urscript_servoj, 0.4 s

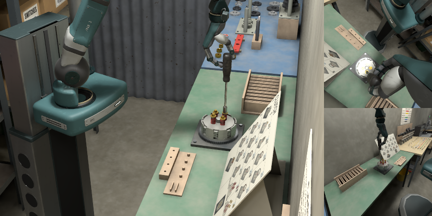R joints -43 18 90 73 -157, 453 330 300, 56 20 -80, -75 -28 -60, 33, tips 16 24 124, 24 70 125, 6 72 126. Torso joints 663. Base. Camera 1182 -1097 1041, -50 71 -50, 83 56 -2
servoj([-0.7517, 0.3144, 1.5661, 1.2706, -2.7372])
rq_move(168)
set_thumb([0.016, 0.024, 0.124])
set_index([0.024, 0.070, 0.125])
set_middle([0.006, 0.072, 0.126])
set_torso([0.663])
set_base([0.000, 0.000, 0.0000])

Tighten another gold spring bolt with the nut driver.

servoj([-0.7728, 0.4167, 1.4205, 1.3069, -1.7823])
rq_move(208)
set_thumb([0.016, 0.033, 0.122])
set_index([0.023, 0.065, 0.124])
set_middle([0.006, 0.063, 0.123])
set_base([0.000, 0.000, -0.0003])
